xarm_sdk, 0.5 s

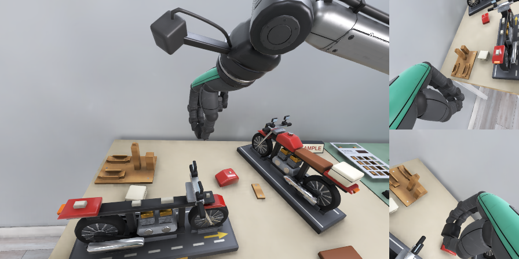R 487 -120 253, 1 1 -100, 99 10 1, 19, tips 15 29 125, 24 63 126, 6 63 125, -10 42 56, -22 42 51. L 467 299 289, -1 -1 -100, -57 82 0, 0, tips 15 -42 124, 24 -50 126, 6 -49 124, -10 -42 60, -21 -40 54. Base. Camera 214 -24 431, 81 -24 -53, -24 -97 7
right.set_servo_cartesian([487.0, -120.3, 252.7, 179.6, -0.6, 95.9])
right.set_gripper_position(165)
right.move_thumb(15.0, 29.2, 124.6)
right.move_index(23.7, 62.5, 125.8)
right.move_middle(6.2, 63.0, 125.2)
right.move_ring(-10.0, 42.4, 55.9)
right.move_little(-22.0, 42.2, 50.9)
left.set_servo_cartesian([467.4, 298.6, 288.8, -179.9, -0.5, -145.1])
left.set_gripper_position(0)
left.move_thumb(15.2, -41.6, 123.8)
left.move_index(23.6, -50.2, 125.6)
left.move_middle(5.7, -49.4, 124.5)
left.move_ring(-9.8, -41.8, 59.9)
left.move_little(-21.0, -40.2, 54.5)
base.move(0.0, 0.0, 0.0)

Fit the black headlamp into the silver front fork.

right.set_servo_cartesian([487.3, -120.0, 252.7, 179.6, -0.5, 95.9])
right.set_gripper_position(35)
right.move_thumb(16.8, 47.1, 119.1)
right.move_index(22.4, 52.6, 122.9)
right.move_middle(5.5, 54.6, 121.5)
right.move_ring(-10.1, 42.6, 55.8)
right.move_little(-21.7, 42.2, 50.8)
left.set_servo_cartesian([467.6, 299.0, 288.6, -179.9, -0.5, -145.1])
left.move_thumb(15.6, -44.6, 122.5)
left.move_index(22.8, -47.8, 124.2)
left.move_middle(5.6, -48.1, 124.1)
left.move_ring(-9.9, -41.9, 59.5)
left.move_little(-20.6, -40.1, 54.6)
base.move(-39.6, 74.8, -9.3)
